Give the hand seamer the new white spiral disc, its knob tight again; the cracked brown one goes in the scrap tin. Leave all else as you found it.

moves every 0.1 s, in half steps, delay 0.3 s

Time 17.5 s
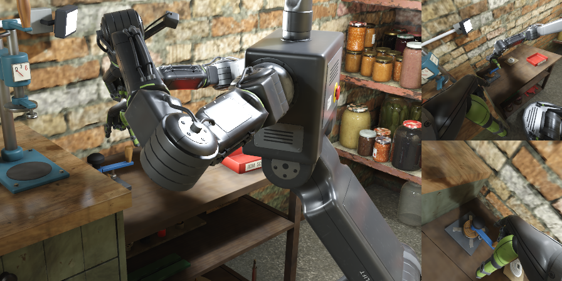C522 R434646612500600500420500559072t515488623i515606624m506544574r490540566l479539560e512607649 L463589513529594518553500415072t515512623i515394624m506456574r490460566l479461560e489576422

hold
R504498501
R506496503
hold
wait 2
R489502503499508501500t500508502i500493502
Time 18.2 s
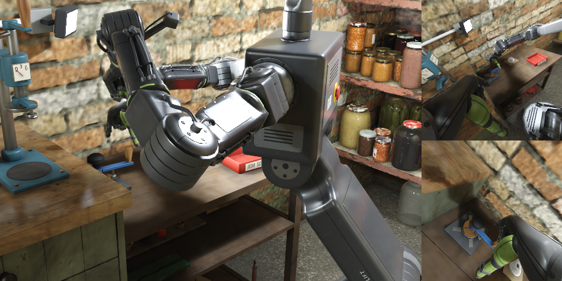C522 R435646612500600501420500560072t515488623i515606624m506544574r490540566l479539560e512607649 L463589513529594518553500415072t515512623i515394624m506456574r490460566l479461560e489576422

R476506505499518501500t500512501i500489501
R463512506500526500500t500511501i500488501
R453512508500532500500t500511500i500490500
R451514511500534500500t500511501i500489501m500500499r500500499l500500499
R451514511500534500500t500504500i500497500m500500501l500499500
R452512509499534501500t500511500i500488500m500500499l500500499
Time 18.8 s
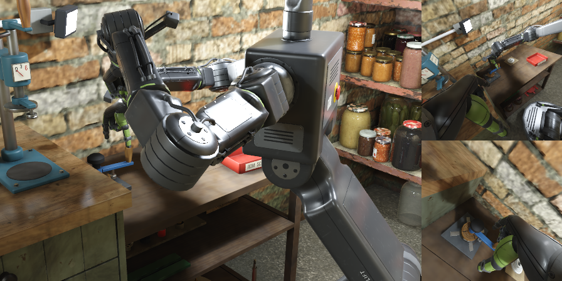C522 R429648613500600500427500569055t515499625i515594625m506544574r490540566l479539560e508608644 L463589513529594518553500415072t515512623i515394624m506456574r490460566l479461560e489576422

R456510508500532503500t501524497i501476497m500500497r500500497l500500497
R466510506501526501500t500497500i500503500m501500500r500500501l501500500
R477506506501518501500t500489500m500500501r500500501l500500501
R490502504m500500502
hold
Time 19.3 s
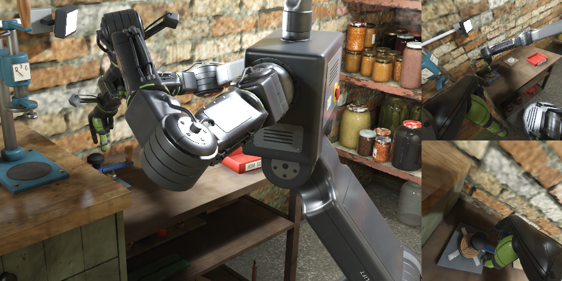C522 R416652615500600499452501588029t515516625i516576625m506544573r490540565l479539558e497607629 L463589513529594518553500415072t515512623i515394624m506456574r490460566l479461560e489576422

R503498503
hold
R503500500
R504512501500502500500
R507528501t500504500i500497500
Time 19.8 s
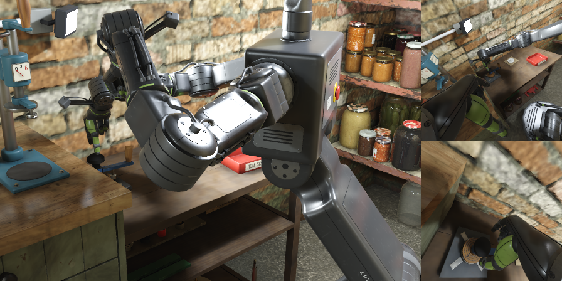C522 R412653616500600500460500591045t515505625i515588626m506544574r490540566l478539559e494606624 L463589514529594518553500415072t515512623i515394624m506456574r490460566l479461560e489576422

R506534503e503510497
R504532501
R504528501t500508500i500492500m500500499r500500499
R503524500t500501500i500499500m499500500r500500501
R503512500t500510499i500490499m500500499r500500499l501500499
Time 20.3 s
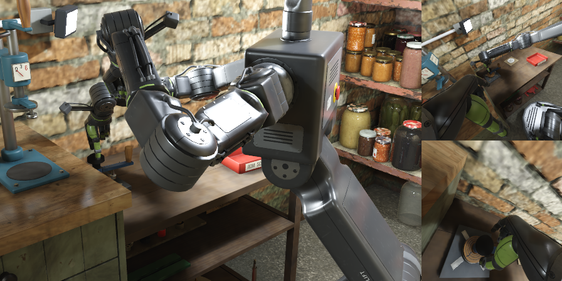C522 R413659616500600500460500592042t515508625i515586626m506544574r490540566l478539559e495608623 L463589513529594518553500415072t515512623i515394624m506456574r490460566l479461560e489576422

R503502500t500497500i500503500m500500501r500500501l501500500
hold
Rt500494500i500506500
Rt500506500i500494500
Rt500512500i500489500
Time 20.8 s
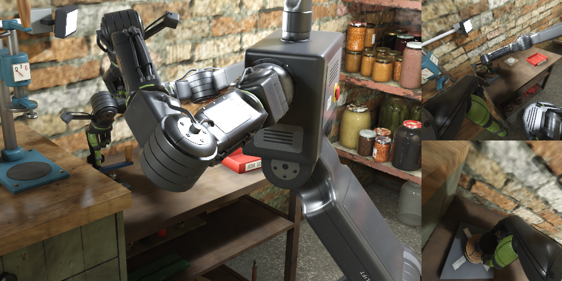C522 R413664616500600500460500592032t515514624i515579626m506544574r490540566l479539559e495610622 L463589513529594518552500415072t515512623i515394624m506456574r490460566l479461560e489576422

Rt500512500i500489500
Rt500506499i500493499m500500499r500500499
Rt501523495i502476494m500500497r500500497l500500498
Rt503538487i505461486
R501496501500498500500t504544484i506457483m500500497r500500497l500500497
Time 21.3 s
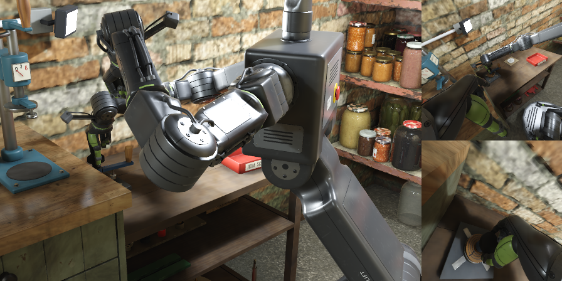C522 R413664616500600500460500592030t515516625i515577626m506544573r490540565l479539559e495610622 L463589513529594518553500415072t515512623i515394624m506456574r490460566l479461560e489576422

R503496500500478500500t505546483i507456482m500500497r500500497
R501496501501456501500t504545483m500500497r500500497l501501498
R501496501499446501500m500500497r500500497l501501498
R500496500499440501500t499544483m500500497r500500497l501501498
R500496500499418501500e535492564
R500496500500398500500t496543484i508455482m500500497r500501497l500500498
R500496500499398501500
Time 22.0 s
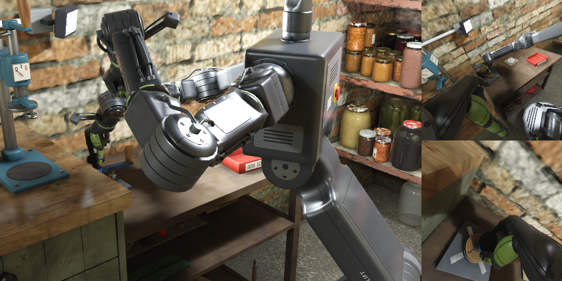C522 R414664616500600500438500579028t521518624i513577625m506544568r490540561l479540555e499611630 L463589513529594518553500415072t515512623i515394624m506456574r490460566l479461560e489576422

R503496500499408501500m500500497l500500498e523478542
R503498500499416501500
R501498501499424501500i507453481m500501498r499501499l500501499
R500496503499428501500
R500496503500430500500
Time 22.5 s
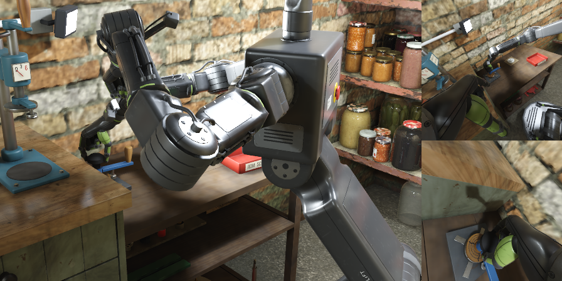C522 R413664616501600500400501507028t515518624i515578625m506544564r490541557l479540552e508608645 L463589514529594518553500415072t515512623i515394624m506456574r490460566l479461560e489576422

R500496503501428501500r500502499
R500498503501426501500
R501496501500434500500
R501496501500462500500
hold
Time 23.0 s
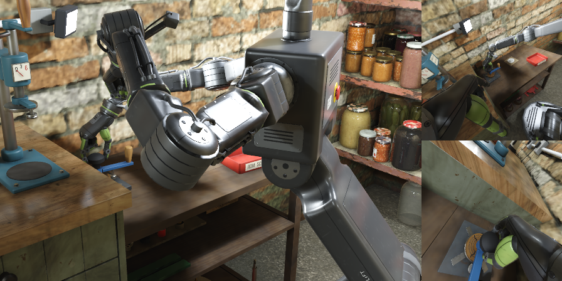C522 R413664616500600500418500442028t514518624i515578625m506545562r490542556l478541551e505606642 L463589513529594518553500415072t515512623i515394624m506456574r490460566l479461560e489576422

hold
Rt503538487i505457484
Rt501518496i502479496
R503496500500500500500t500499500i500501500
R504498501500504500500t500498500i499503500
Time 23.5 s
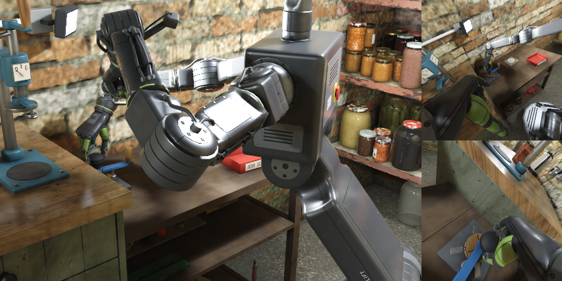C522 R413664616500600500440500420028t514518624i516578625m506545562r490543556l478541551e499605634 L463589513529594518553500415072t515512623i515394624m506456574r490460566l479461560e489576422

R503498503500530500500t500497500i500505500
R503498503500558500500t501491500i500508500m500499504r500499502l500499502e542506554
R506498500500570500500t501493500i500505500m500498507r500498506l500499503
R506498497500570500500t501497500i499499500m500498507r500499505e530510532
R503498497499572501500m500500506r500499503l501499505e523522514
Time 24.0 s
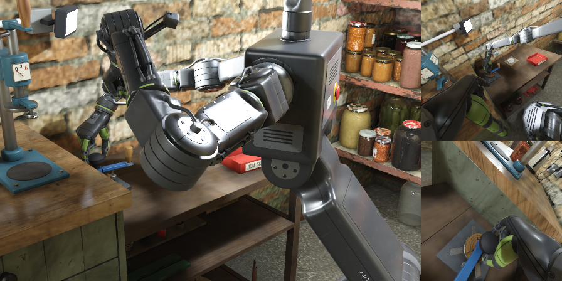C522 R413664616500600500433500426033t514515624i516581625m506545562r490543556l478541551e501606637 L463589513529594518553500415072t515512623i515394624m506456574r490460566l479461560e489576422

R501498499497576500500t500502500m500501505r500500502
R501496501499580499500r500500502l501499504
R503498500500584500500t500501500r500500502l500500502
R500498500501590501500m500500501r500500502l500500502
R500498500500600500500r500500502
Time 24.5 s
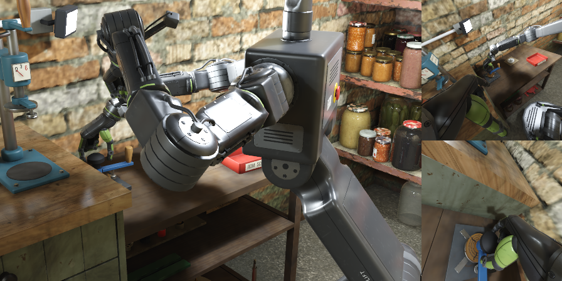C522 R413664616500600500401500484038t515509624i515583626m506543572r490541562l479540557e509608645 L463589513529594518552500415072t515512623i515394624m506456574r490460566l479461560e489576422

R500498503500608500500
R501500501500612500500r500499501e444498408
R504500501501596499500t500509500i500491500r500499501
R504496501501554499500t500512500i500488500
R504496501501500499500t500511500i500489500
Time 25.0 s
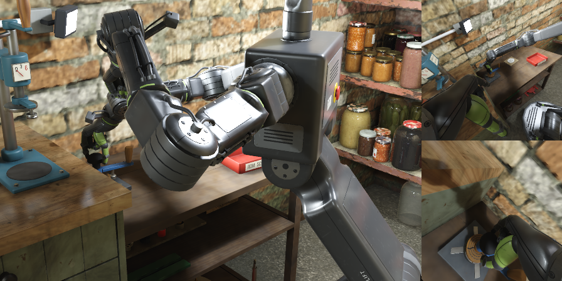C522 R413664616500600499425500566038t515510624i515583626m506543574r490541565l479539560e502612634 L463589513529594518553500415072t515512623i515394624m506456574r490460566l479461560e489576422

R503498503501442499500t501501500i501496499
R504498504500404500500t501508499i502488498m500500498r500500498l500500498e547504587
R506498503500390500500t501517497i503481496m500500497r500500497
R506498500500392500500t500521496i502480496m500500497l501500497
R504498499500400500500t499521496i502478495m500500497r500500497e532484553
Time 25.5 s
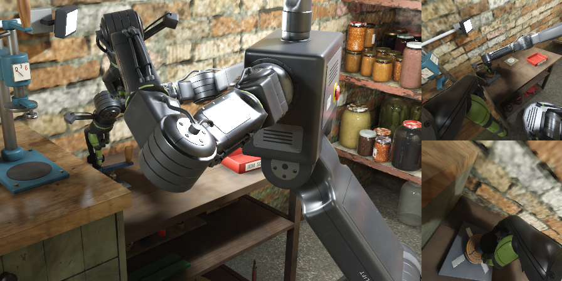C522 R413664616500600500443500582030t515515625i514578626m506543574r490540566l479539560e498612627 L463589513529594518553500415072t515512623i515394624m506456574r490460566l479461560e489576422

R503498500497410500500m500500497r500500497l501501497e518474539
R504498501497418500500m500500497
R503498503499424501500m500500497r500500497l500500498
R503498503500426500500m500500497l500500498
R501498504500426500500m500500497r500501497l500500498
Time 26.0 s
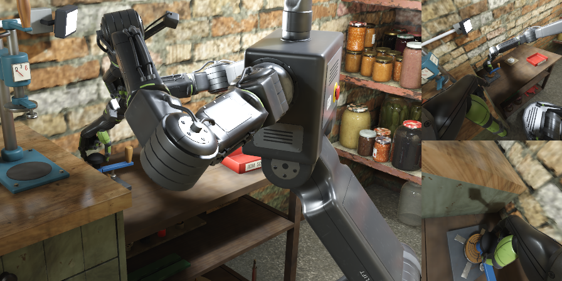C522 R413664616501600500400501502029t516517624i515577625m506544570r490540561l479540556e508608645 L463589513529594518553500415072t515512623i515394624m506456574r490460566l479461560e489576422

R501498504500426500500
R501498504500426500500t499519497i503479496m500501498l500500498
R503498503499444501500t499509499i501490499m500500499l500500499
Rt499500500i499500500m500500501r500499501l500500501
R503498503500514500500t500498500i499502500
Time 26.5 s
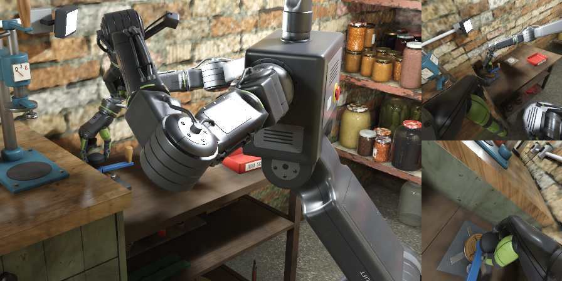C522 R413664616500600501422501438029t516517624i515577625m506544565r490541558l479540553e504607641 L463589513529594518553500415072t515512623i515394624m506456574r490460566l479461560e489576422

R502498504500548500500t500496500i500504500
R503498503500568500500t499495500i500505500m500500503r500500502l500500502
R504498498497572500500m500500506r500500503l501498503
R504498496497572500500t499498500i500501500m500500506r500499503l501498503
R503498497499572501500m500500505r500500502l501499503
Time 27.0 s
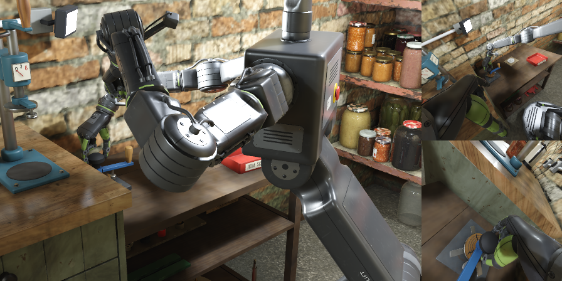C522 R413664616500600501427501432033t516514625i515580626m506544565r491540558l478540553e503607639 L463589513529594518552500415072t515512623i515394624m506456574r490460566l479461560e489576422

R501496499500576500500m500500503r500500502
R503498500499582499500m500500502r500500502
R500498500499586501500r500500502l500500501
R500498500500596500500r500500502l500500501
R501496501500606500500l500500501e453506433
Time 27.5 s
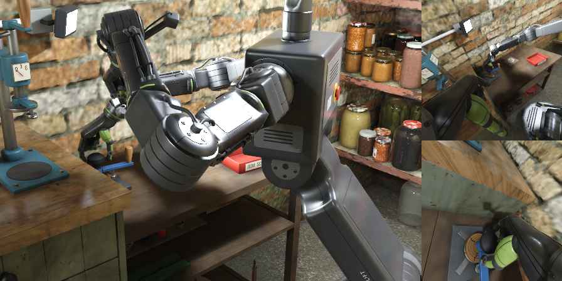C522 R413664616501600500400501493038t515510625i515583626m506544573r491540562l479538557e509607646 L463589513529594518553500415072t515512623i515394624m506456574r490460566l479461560e489576422

R500498503500612500500
R500498503503608500500t500504500i500496500r499501501l500501501
R503498500501570499500t500511500i500489500
R506496500501522499500t500511500i500489500
R504498504500464500500t500506500i501500500
